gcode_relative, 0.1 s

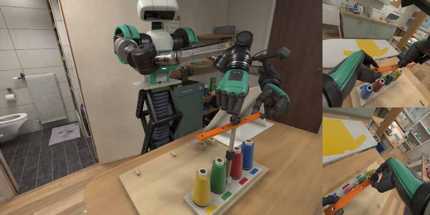R 625 -149 268, 0 2 -100, 41 -91 -1, 10, tips 15 30 124, 15 65 125, 7 44 63, -10 42 56, -22 41 51. L 639 -31 253, -16 -80 -58, -98 20 0, 4, tips 17 -34 125, 16 -61 126, 7 -45 63, -10 -43 56, -22 -42 51. Base. Camera 842 -545 464, -78 51 -36, 56 83 -5

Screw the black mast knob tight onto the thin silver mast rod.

T1 G91 G1 X0.1 Y-0.6 Z0.8 A-0.3 B0.2 C-1.0 S0.0
T2 G91 G1 X0.0 Y0.0 Z0.0 A0.0 B0.0 C0.0 S0.0
